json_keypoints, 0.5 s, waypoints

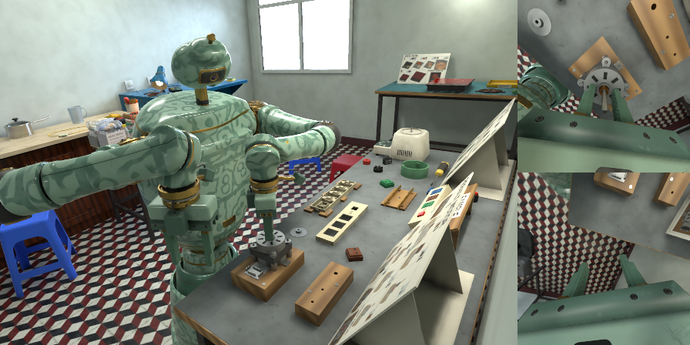R 427 -338 209, 0 -1 -100, 87 50 0, 56. L 410 -94 123, 1 0 -100, 61 -79 0, 30. Base. Camera 865 -620 581, -62 69 -39, 76 64 -8
{"right": {"points": [427.0, -336.7, 329.0, 394.4, -356.9, 209.0, 460.4, -318.9, 208.9]}, "left": {"points": [408.9, -94.4, 242.6, 424.9, -113.6, 122.7, 394.4, -74.3, 122.6]}, "base": [0.0, 0.0, 0.000]}

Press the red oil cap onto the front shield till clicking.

{"right": {"points": [427.1, -336.6, 328.9, 394.5, -356.8, 209.0, 460.6, -318.8, 208.8]}, "left": {"points": [408.7, -86.6, 302.5, 424.8, -105.7, 182.5, 394.1, -66.6, 182.5]}, "base": [0.0, -0.1, 0.000]}
